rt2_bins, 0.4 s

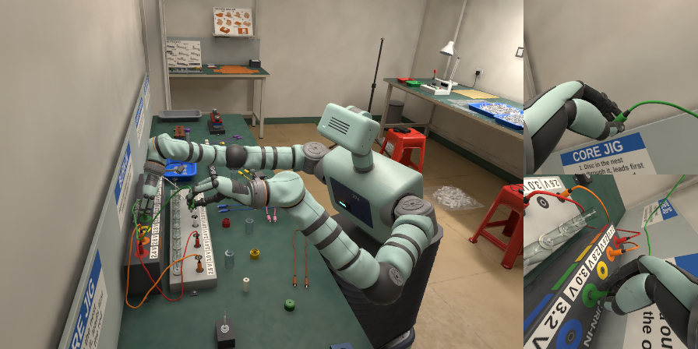R 792 -243 145, 32 -12 -94, 42 91 3, 4, tips 12 30 105, 20 47 105, 6 46 105. L 761 111 361, 76 -41 -51, -61 -16 -78, 6, tips 13 -30 105, 20 -49 106, 5 -49 105. Base. Camera 981 716 747, -48 -76 -45, -86 51 5

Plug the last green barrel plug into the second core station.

0 126 130 127 116 108 129 255 128 129 128 128 128 128 128 128 128 128 129 128 128 128 128 255 128 128 128 128 128 128 128 128 128 128 128 128
